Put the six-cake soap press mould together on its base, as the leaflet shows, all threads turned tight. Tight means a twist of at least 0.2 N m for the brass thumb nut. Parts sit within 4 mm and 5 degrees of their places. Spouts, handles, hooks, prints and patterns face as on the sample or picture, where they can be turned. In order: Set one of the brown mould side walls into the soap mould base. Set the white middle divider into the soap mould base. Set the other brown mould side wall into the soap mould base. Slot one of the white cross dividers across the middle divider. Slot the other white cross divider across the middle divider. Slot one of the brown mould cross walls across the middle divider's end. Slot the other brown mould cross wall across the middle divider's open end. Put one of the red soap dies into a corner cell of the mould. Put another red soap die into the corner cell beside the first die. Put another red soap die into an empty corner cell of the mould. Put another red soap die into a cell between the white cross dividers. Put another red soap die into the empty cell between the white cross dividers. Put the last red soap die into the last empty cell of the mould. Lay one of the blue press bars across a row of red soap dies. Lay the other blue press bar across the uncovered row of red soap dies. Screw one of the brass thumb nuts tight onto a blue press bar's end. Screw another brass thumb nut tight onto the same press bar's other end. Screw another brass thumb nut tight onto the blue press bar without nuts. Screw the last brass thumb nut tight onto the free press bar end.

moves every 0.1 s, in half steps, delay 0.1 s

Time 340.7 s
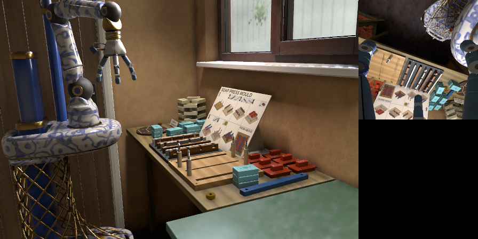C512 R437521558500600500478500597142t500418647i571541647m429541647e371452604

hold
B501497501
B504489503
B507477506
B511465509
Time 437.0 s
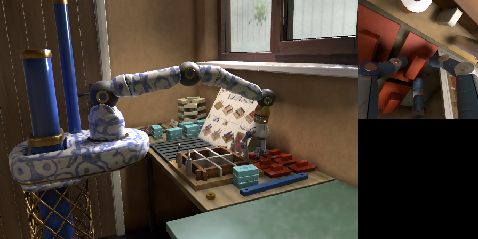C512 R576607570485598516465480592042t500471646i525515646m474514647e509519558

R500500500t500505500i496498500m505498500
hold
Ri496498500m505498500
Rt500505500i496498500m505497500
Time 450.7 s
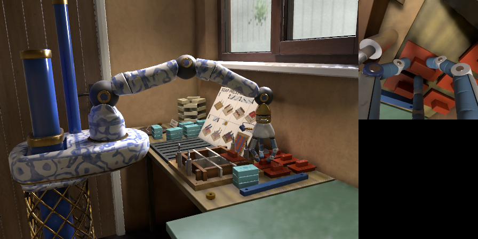C512 R581607550500600500592500539032t500476646i521512646m479512646e507514564

R500504500
hold
Rt500502500i498499500m502499500
Rt500504500i496498500m504498500
hold
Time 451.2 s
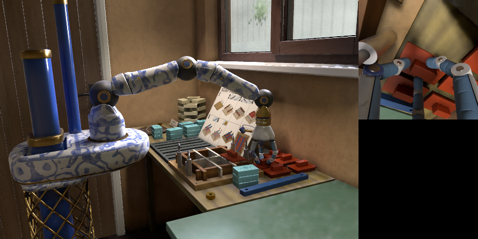C512 R581608550500600500592500539030t500477646i520511646m480512646e507514564

Rt500504500i496498500m504497500
Rt500504500i496498500m504497500
Rt500504500i500501500m500499500
Rt500503498i494497497m506497497
Rt500508496i488493493m512493493
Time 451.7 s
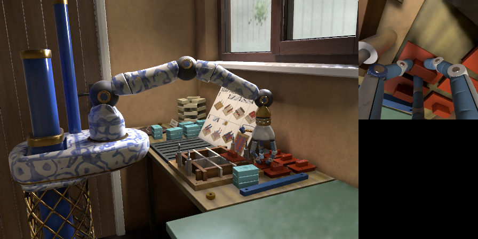C512 R581608550500600500592500539022t500482646i517510646m483510646e507514564

Rt500511494i483489490m517491490
Ri484491491m516492491
Ri485492492m516493492
hold
hold
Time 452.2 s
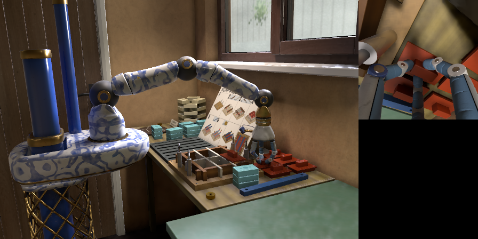C512 R581608550500600500592500539019t500483645i516509646m484509645e507514564

R500488500
R500476500500498500500
R500468500500492500500
R500466500500486500500e496484505
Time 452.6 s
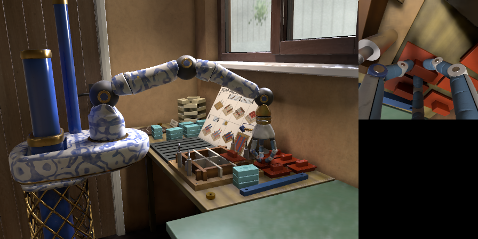C512 R581605550500600500592500540019t500483645i516509646m484509645e506512564

R500456500500478500500
R500448500500470500500
R500442500501466502500
R500440500501464502500
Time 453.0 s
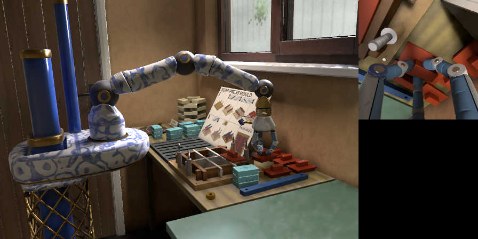C512 R581595550500600500583500555019t500483645i516509646m484509645e505507563

R500438500500462500500
R498440501500462500500
R495444503500462500500
R489452504500464500500
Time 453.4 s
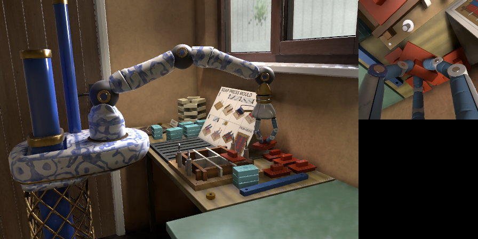C512 R580583550500600500565500576019t500483645i516509646m484509645e502500562

R479462508501464502500
R469470511501462502500
R460482514500462500500
R452492517500462500500
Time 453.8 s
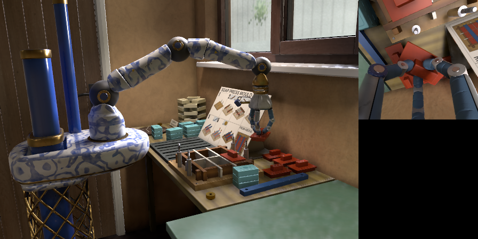C512 R576576552500600500542500591019t500483645i516509646m484509645e497491563

R447498520501462502500i484493492m516494493
R444502519499462503500e465458516
R442504520498464501500
R443504522500464500500
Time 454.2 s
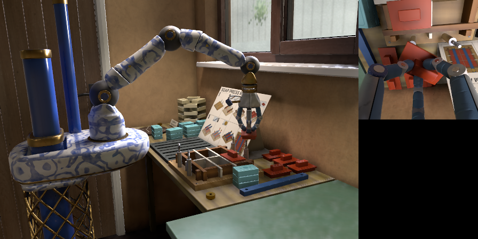C512 R564576556499600500516500599019t500483645i516509646m484509646e489481566

R442502520501464502500
R442502520501462502500
R442504520501462502500
R447508520501464502500
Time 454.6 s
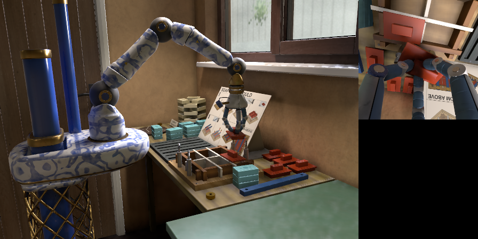C512 R552577561499600500489500599019t500483645i516509646m484509646e482473565

R452518517499470503500
R460530514499474503500
R471540510500482500500
R482544506500488500500
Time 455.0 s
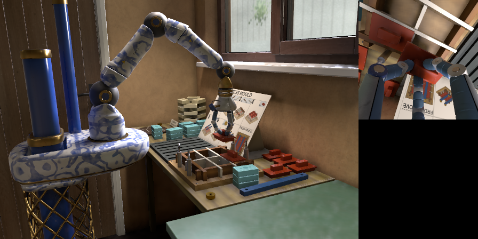C512 R543582564498600500468500595019t500483645i516509646m484509646e479471566

R492536502
R497524502t500509496m517494491
R498510501
hold
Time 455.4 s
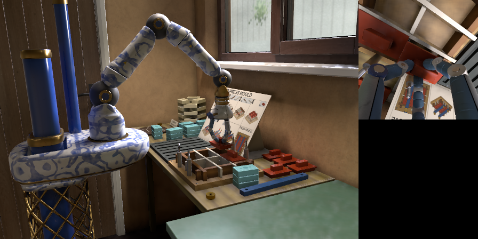C512 R541589565498600500464500593019t500483645i516509646m484509646e481473566

hold
R502506499503500498500
R502512499503502498500
R499518498504504500500
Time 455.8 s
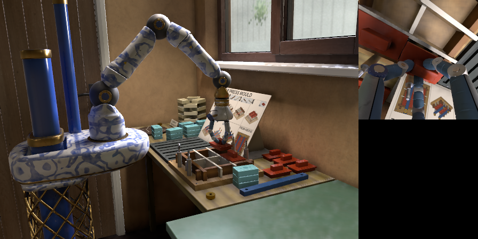C512 R541590565499600501465499594019t500483645i516509646m485510646e482473565

R498520501
R500518500502502499500i483493491
R500516500
R500514500
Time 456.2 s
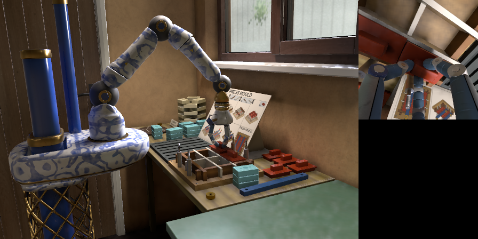C512 R541594565500600502466498594019t500483645i516509646m485510646e484475565

R500512500
R500508500
hold
hold
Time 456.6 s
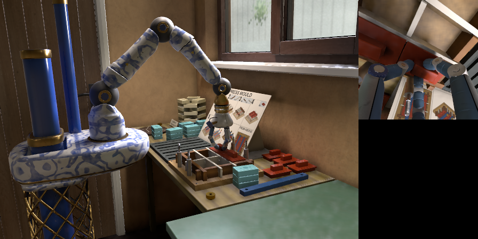C512 R541596565500600502466498594021t500483645i517509646m484510646e485476565

Rt500506497i487495494m513495494
Rt500502499i495498498m504498498
Rt500499500i501500500m499500500
Rt500499500i501501500m499501500
Rt500498500i501501500m499501500
Rt500498500i502501500m499501500
Rt500498500i502501500m498501500
hold
Rt500498500i501501500m498501500
Rt500497501
Ri501501500
Rt500498501
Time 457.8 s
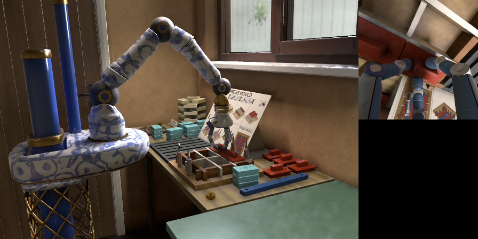C512 R541596565500600502466498594031t500477646i521512646m480512646e485476565

Rm499500500
R500498500
R500490500t500499500
R500478500e489490504
R499462498e479482503
R500448500e474478499
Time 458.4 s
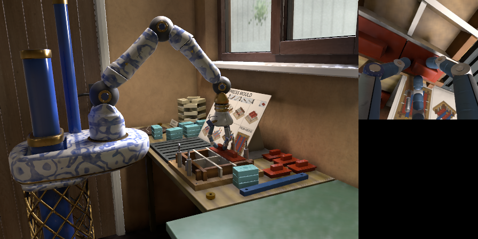C512 R541593565500600503466498594032t500476646i521512646m479512646e482474565

R500446500e473476497
R500454500e477480497
R500468500e485488498
R500480500e492492498
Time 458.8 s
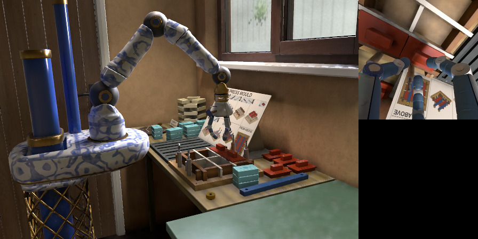C512 R541583565500600503466498594032t500476646i521512646m479512646e478470565

R500490500e497496499
Re500498500
hold
hold
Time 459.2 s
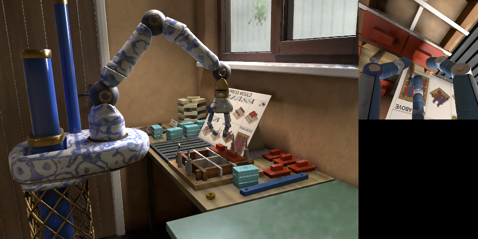C512 R541581565500600503466498594032t500476646i521512646m479512646e477469564

B500497500
B501488500
B503475500
B505462500
B506452500
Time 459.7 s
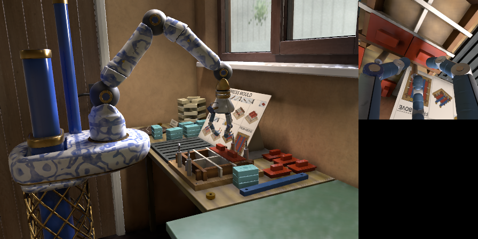C512 R544581559500600502466498594032t500476646i521512646m479512646e481469556

B506445500
B506443499
B506444499
B506449500
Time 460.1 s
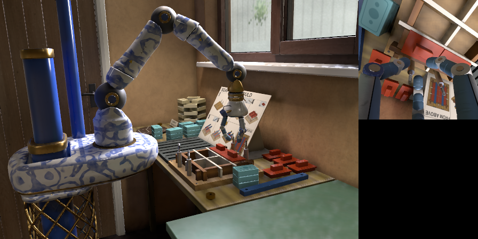C512 R555581538500600503467497594032t500476646i521512646m479512646e492469535

B505457500
B503468500
B502481500
hold
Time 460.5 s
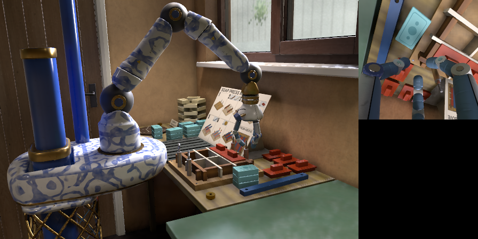C512 R562581523499600503467497594032t500476646i521512646m479512646e498469522

hold
hold
hold
hold
